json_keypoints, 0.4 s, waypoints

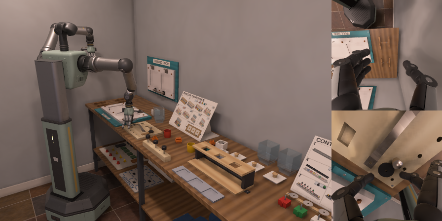R 186 -470 856, 0 1 -100, -97 -23 0, 54, tips 0 -37 133, 23 99 132, 0 35 134, -23 102 129. L 578 190 1272, -1 0 -100, 63 77 -1, 76, tips 0 48 145, 23 -46 147, 0 -46 146, -23 -46 147. Base. Camera -1442 -1523 1619, 86 39 -32, 41 -91 0
{"right": {"points": [185.3, -471.0, 975.9, 221.7, -461.4, 856.1, 149.5, -478.5, 855.7], "thumb": [0.0, -36.8, 133.4], "index": [23.0, 99.1, 132.3], "middle": [0.0, 35.1, 134.3], "ring": [-23.0, 102.3, 129.5]}, "left": {"points": [579.4, 190.5, 1391.7, 608.2, 227.5, 1271.2, 547.4, 153.2, 1272.1], "thumb": [0.0, 48.0, 144.5], "index": [23.0, -45.8, 146.7], "middle": [0.0, -45.7, 146.3], "ring": [-23.0, -45.9, 146.9]}, "base": [0.0, 0.0, 0.000]}

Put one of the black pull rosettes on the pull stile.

{"right": {"points": [185.9, -471.3, 957.0, 222.3, -460.6, 837.2, 150.3, -479.7, 836.8], "thumb": [0.0, -36.9, 133.9], "index": [23.0, 102.6, 128.8], "middle": [0.0, 35.3, 134.3], "ring": [-23.0, 102.1, 129.4]}, "left": {"points": [579.4, 190.6, 1391.7, 608.3, 227.7, 1271.2, 547.2, 153.1, 1272.2], "thumb": [0.0, 48.1, 144.4], "index": [23.0, -46.2, 146.7], "middle": [0.0, -46.1, 146.3], "ring": [-23.0, -46.2, 146.9]}, "base": [-0.1, 0.0, 0.000]}
